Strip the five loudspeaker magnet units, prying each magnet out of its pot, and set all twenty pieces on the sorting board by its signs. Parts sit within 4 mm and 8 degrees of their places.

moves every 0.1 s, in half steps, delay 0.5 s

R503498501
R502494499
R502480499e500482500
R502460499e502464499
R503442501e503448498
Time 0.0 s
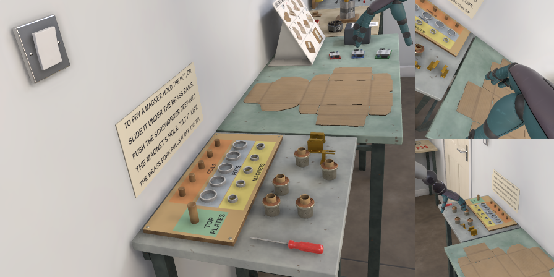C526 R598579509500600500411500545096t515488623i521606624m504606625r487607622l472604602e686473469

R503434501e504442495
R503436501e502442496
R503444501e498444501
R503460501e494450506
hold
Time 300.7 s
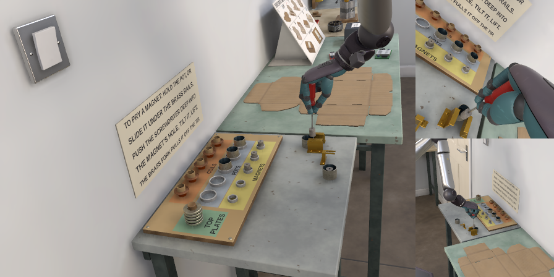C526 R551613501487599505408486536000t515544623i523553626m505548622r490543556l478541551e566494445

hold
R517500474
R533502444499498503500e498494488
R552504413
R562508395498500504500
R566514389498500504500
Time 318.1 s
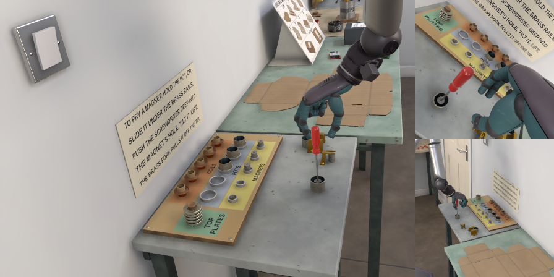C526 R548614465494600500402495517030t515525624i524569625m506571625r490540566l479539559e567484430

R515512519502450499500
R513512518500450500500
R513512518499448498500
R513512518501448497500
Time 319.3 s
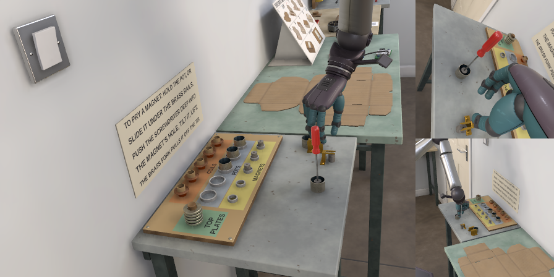C526 R554620474498600499423498436032t515523624i524570626m506570626r490540566l478539560e563499445

R512522514501456497500
R509530511501466497500
R506526506500478500500
hold
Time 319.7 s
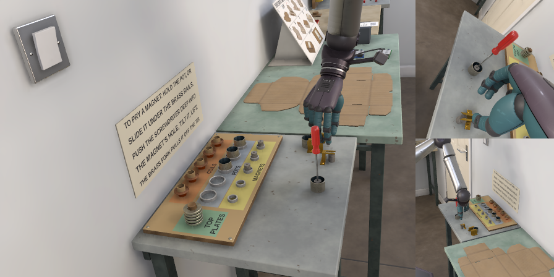C526 R556623477499600500443499418032t515523624i524570626m506570626r490540566l478539560e562504448

hold
hold
hold
R499524503
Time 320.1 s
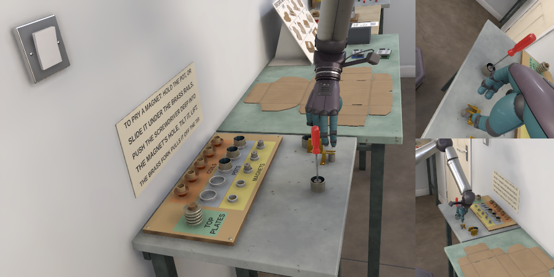C526 R557627480500600500462500407032t515523624i524570626m506570626r490540566l478539560e560509449

R498548504
R498564504
R499558503
R501538502
hold
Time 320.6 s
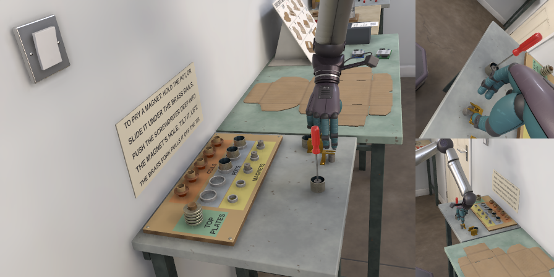C526 R558627480500600500464500407032t515523624i524570626m506570626r490540566l478539560e560510450

R502506499
Rt500506500i500492500m500494500
Rt500503500i500497500m500499500
Rt501508498i499494498m500496498r500500499l501500499
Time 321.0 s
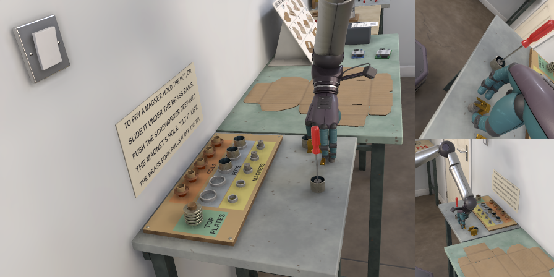C526 R557637480500600499464500407032t515523624i524570626m506570626r490540566l478539560e559518453

Rt500504500i500493499m500494500r501500500l501500500
Ri500495500m500495500r500500501
Rr500500501
Rt500503500i500498500m500496500
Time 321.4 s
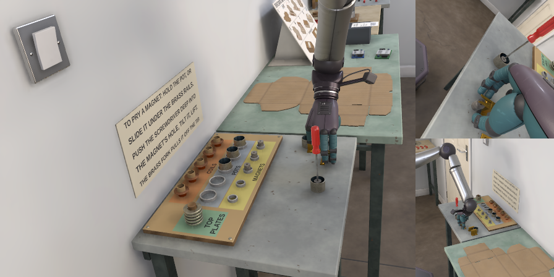C526 R557638481500600500464500407026t515526624i524567626m506568626r490540566l478539560e558518453

Rt500504500i500498500
Rt500502499m500499499r500500499
Rt500507498i499496499m500497498r500500498l500500498
Rt501512496i499493497m499495497r500500497l500500497
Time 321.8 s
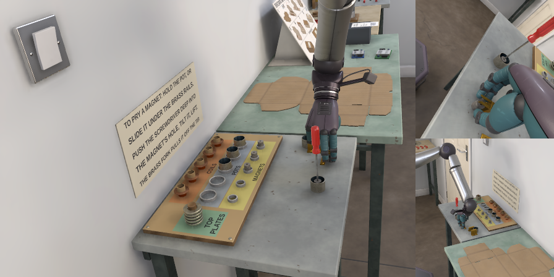C526 R557638480500600500464500407016t515530624i524561625m506563625r490540566l479539560e558518453

Rr500500497
Ri499492497m499494498r500500497l501500497
Rt503510497i498491497m500493497r500500497
R504496500t503512496i498490497m500492497r500500497l501501498
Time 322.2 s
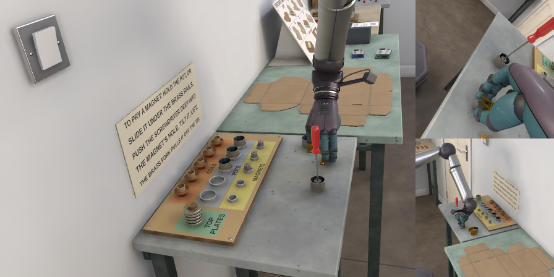C526 R557638480500600500464500407013t515532624i524560626m506561626r490540566l479539560e558518453

R516496496t504514495i498489496r500500497l500500498
R529496490l500500498
R542498485t503511496i498490496m500495498r500501497l500500498
R545494481t502508498i498492498m500499500l500501498
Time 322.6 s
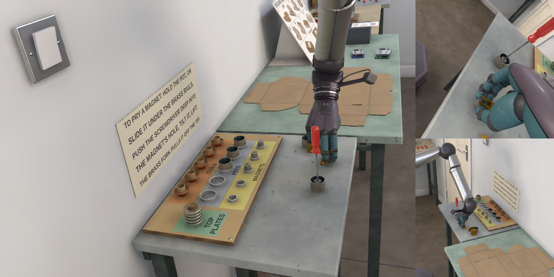C526 R557638480500600500464500407008t514536623i524559625m506560624r490540563l479539557e558518453

R533478486
R518456492500502500500t503508498r499501498l500501499
R496430493500508500500t503507498i498493497m500500499l500501499
R477418492500516500500t503505499i498495498m500501500r500501499
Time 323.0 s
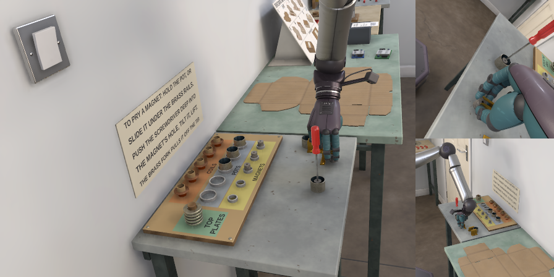C526 R560638480500600500464500407006t515536623i525559625m506557624r490540559l479539554e559517453

R459432489500528500500t502504499r500502499l500501499
R444458486500540500500i498494498
R436482484500546500500t501506498i499493498m500499500
R430494482500548500500t501503499i499494498m500500501r500500501l500500501
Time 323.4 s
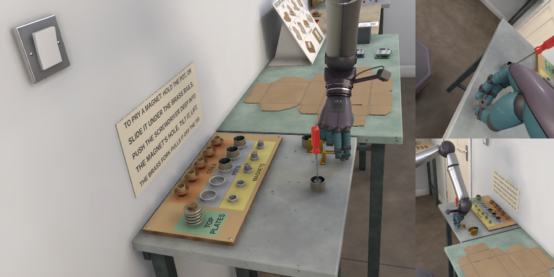C526 R564634478500600500463500407007t515535624i524559626m506557624r490541557l479541552e560512452

R430498482500548500500t501504499r500499502l501499502
R430498482500550500500
R430498482500550500500i499495499m500499499
R430498482500550500500
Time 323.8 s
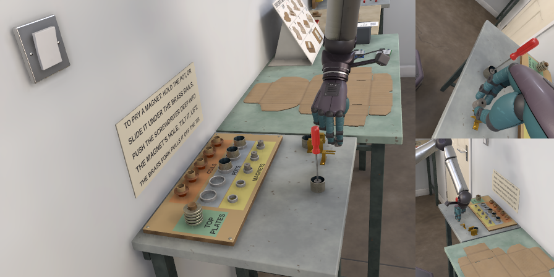C526 R559625476500600500452500412009t516534624i524559625m506559624r490543556l478542551e561505448

R430500482501548502500
R430500482501548502500t501504499i499496498r500500501l500500501
R430498482501548502500
R430498482500550500500r500500501
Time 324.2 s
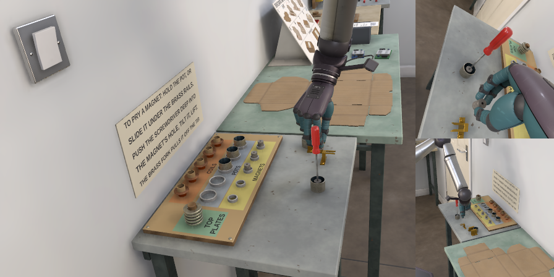C526 R546624473501600500428500431010t515534624i524558625m506559625r490542558l479541553e559502442

R432498481500550500500
R430498482501550502500t501505499m500499500
R430498482501548502500t501506499i499495499
R431498484501548502500r500500499l500500499
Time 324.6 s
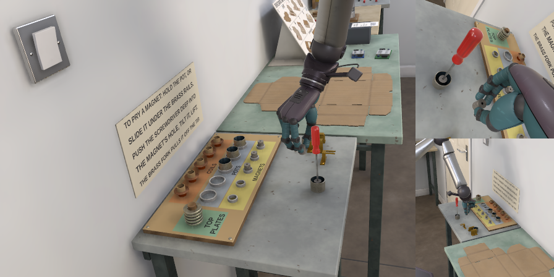C526 R536624471500600500414500450009t515533624i523558626m506558624r490542558l479541553e558500439

R430498482500548500500t501507498m500498499e485498449
R431498484502550499500i499494498r500501498e484500447
R430498482502550499500l500500499
R430500482501548502500
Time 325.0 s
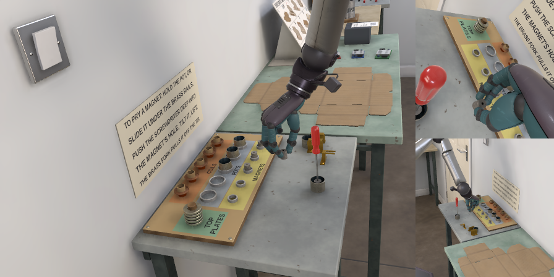C526 R523624468500600500402500479009t515533624i523558625m506558624r490542559l478541554e556498431

R433504483501546502500
R438512485501544502500t501508498
R456528488500532500500t501505499m500499500
R475542493500520500500r500499501l501500501
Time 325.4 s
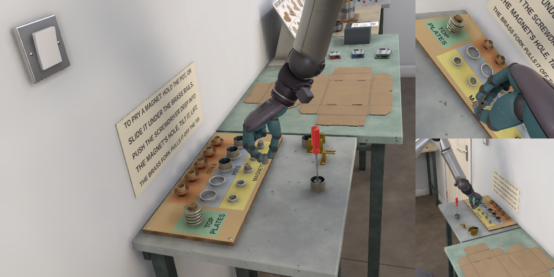C526 R512624465501600500400501506009t515534624i523558626m506557624r490542558l478541553e554497423

R492538498i500495499
R498524501r500499502
Rt502505499i500496499l500500501
Rt502504499
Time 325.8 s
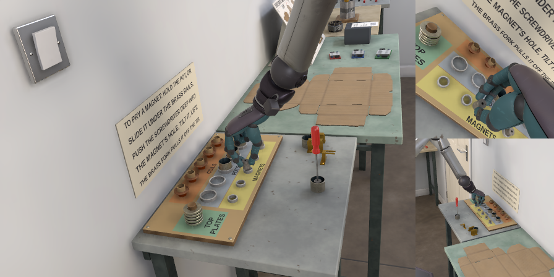C526 R501625463500600500405500531009t515534624i523558625m506557624r490543557l478541552e551499417

Rr500500501l500499501
Rt501503499i499497499m501500500r500500502l501499502
R503500498498500497500i499498499m500501500r500499502
R502502499497500490500t500502499r500499502l500500502
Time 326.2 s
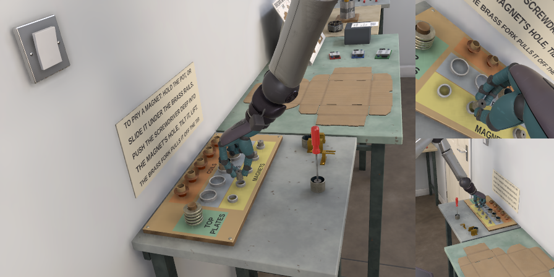C526 R498631462501600500407501536009t515533624i524557626m506558625r490542559l479541553e549504415

R503506501494500485500r500499502l500500502
R501506502493500483500t500505499i499496499m500499500l500500501
R500504504494500485500t501505499r499500500e545482615
R500510504497500486500t501506499r500501499l500500499e563496651
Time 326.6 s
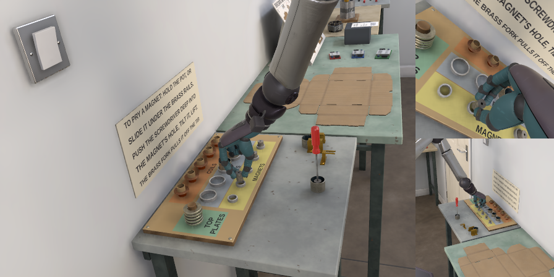C526 R498631462500600500407500536009t516533624i524558626m506557625r490542560l479540555e549504415

R498504504498500488500t501505499r500501498e586512683
R493492508496500489500
R492486507494500490500
R496490505494500490500
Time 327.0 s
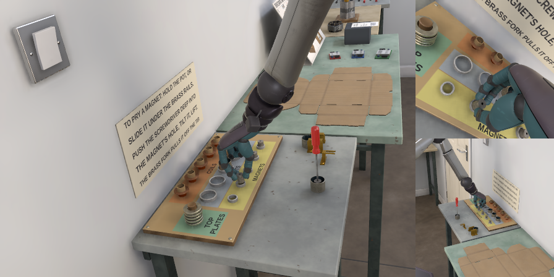C526 R499632461508600496407509536010t515533624i524558626m506558625r490540562l479540557e553502427

R499498498
R501504497
R497504499t501503500
R497504502499500503500i499497499r500500501
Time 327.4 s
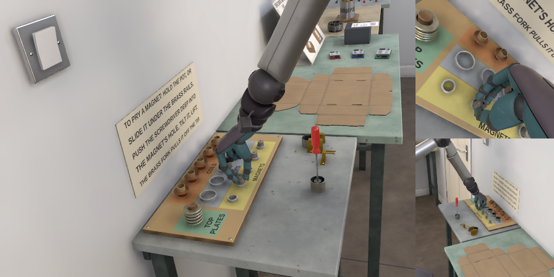C526 R498633462516599495408517536009t515534624i524558626m506558625r490541561l478540556e566504454

R498504501501500506500
R502502499503500510500t501503499i500498499l501500501
R511514491503500510500t501502499m500500499r500499501e447478420
R515520489503500510500m500501500r500499502e417480368
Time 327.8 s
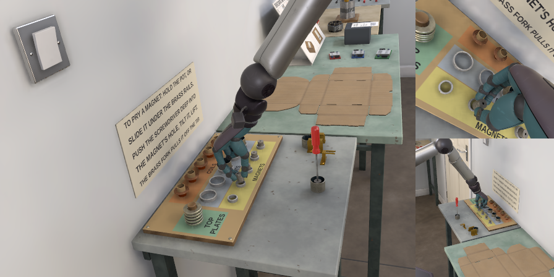C526 R498633463520598493409521536009t515534624i524558626m506558625r490541561l478540556e569507459

R509506495504500511500i500499500l500500501e402486321
R506492499506500515500t500504499i499498499m500501501e407500305
R506492499509500520500t500507498i499497499m500500501r500501499l500500499
R504494500510500522500t500509498i499495499r500500497l500500498
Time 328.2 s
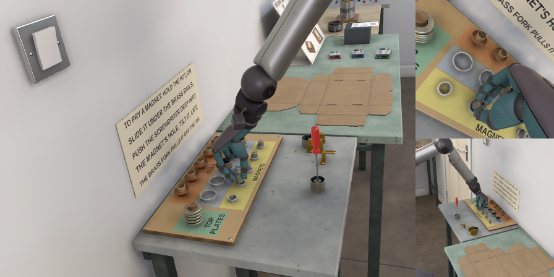C526 R497634463517598494408518536010t515533625i524557625m506558625r490541562l479540556e566505454

R504496502508500518500t501508498m500498500
R505498504507500512500t501507498m500497499r500500497l501501498
Rt501503499i499496498m500498499l500501498
Rr499501499
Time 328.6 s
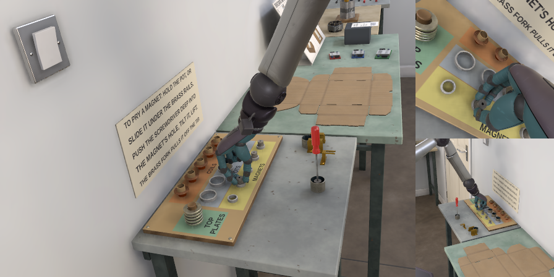C526 R498635462510599496407511536010t515533624i524558625m506558624r490540563l479540557e551504426

Rt501503499i499497499m500499500r499501500l500500501
Rr500500501
Rt501505499
Rt501503499i499498499
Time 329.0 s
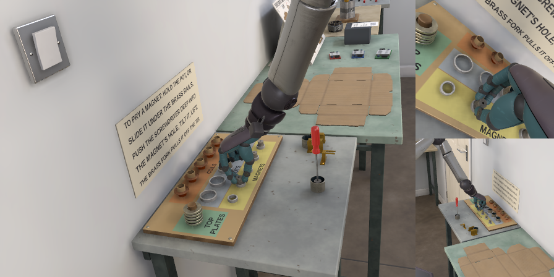C526 R498635462501600500407501536008t515534624i524558626m506558625r491541560l479540554e547508415

Rt500501500i500499500
Rt500499500i500501500m500501500r499500499l500500499
Rt500497500i500503500m500504500
Rt500495500i500505500m500506500
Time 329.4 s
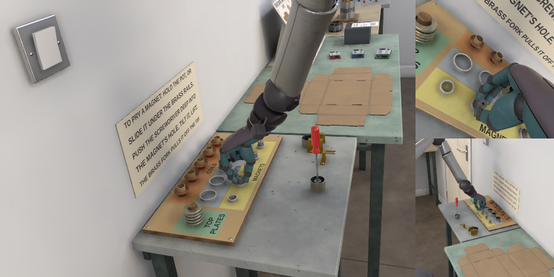C526 R499635462500600501407500536009t515534624i524558626m506558625r490541560l478540555e547508414

Rt500494500i500508500m500506500r500500502l500500502
Rt500497500i500506500r500500504
Ri500503500r500500504l500500503
R501496502t500496500i500505500m500505500r500500504
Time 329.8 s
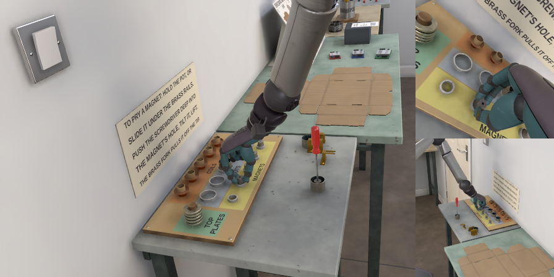C526 R499635462500600501407500536011t515532624i524559626m506559625r490541560l478540555e547508414

R501476502t500490500i500510500m500511500r500500502l500500502
R503456501r500500502l501500501
R503440501
R504442500l501499501
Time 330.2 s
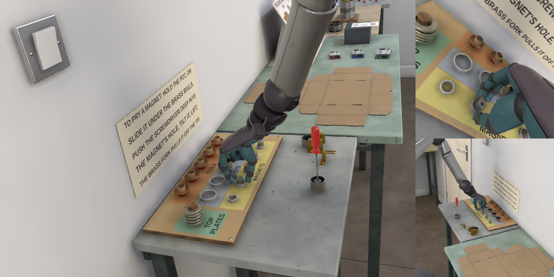C526 R499635462500600501407500536023t515527624i524566626m506565625r490541562l478540556e547508414

R503458501
hold
Rl500499501
hold
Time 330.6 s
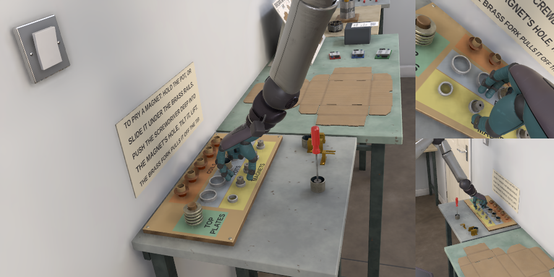C526 R498631462500600501407500536041t515519624i524575626m506575625r490541565l478540558e549503415

hold
R505498504
R519498526
R546500564e505506536
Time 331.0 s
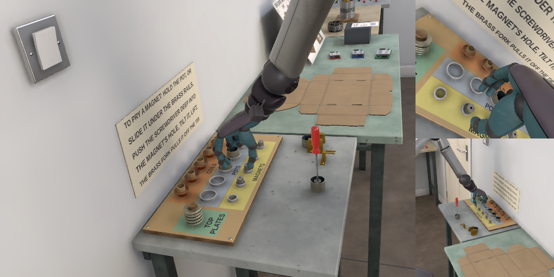C526 R498625462500600501407500536043t515518624i524576626m506576625r490541566l479539559e552499416

R585500608503500501500e509512564
R625502643e516512585
R660502660e526516605
R683502656500498500500e532518613
R689500634e539518609
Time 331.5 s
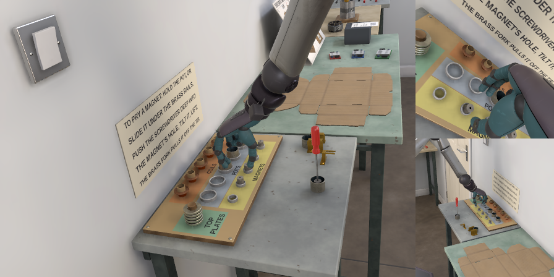C526 R499625464500600501407500536044t515517624i524576626m506576625r490541566l478539560e552498418

R673498601496500500500e540514595
R637496567e533510571
R588498537
R543498515
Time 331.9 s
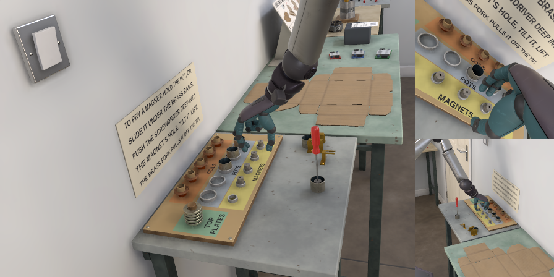C526 R518625486500600502407499536044t515517624i524576626m506576625r490541566l478539560e555501433

hold
R504498500
hold
hold
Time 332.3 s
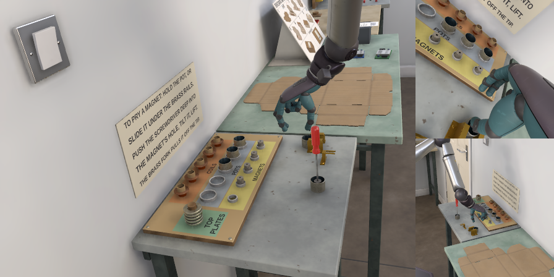C526 R545625502500600500407500536044t515517624i524576626m506576625r490541566l478539560e561502446

R502518499
R501536497
R501554497
R501556497
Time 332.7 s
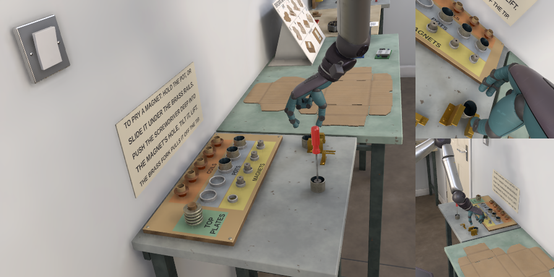C526 R548625504500600500407500536044t515517624i524576626m506576625r490541566l478539560e562502447

R502550499
R502540499
R502524499
hold
hold
